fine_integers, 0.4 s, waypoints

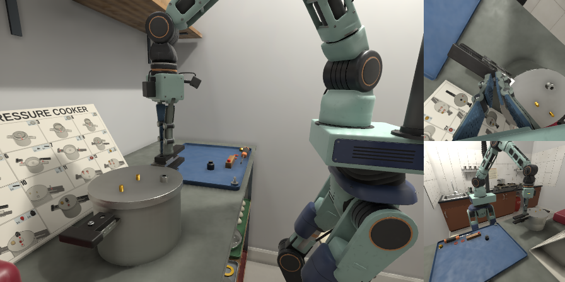R 495 204 973, 0 0 -100, -79 62 0, 8. Base. Camera 235 719 1124, 25 -94 -23, -97 -26 2
49470,20449,97310,-13740,28240,25,800,0,0,0

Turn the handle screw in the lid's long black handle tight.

49564,20414,97210,-13867,28175,22,2300,0,-1,0
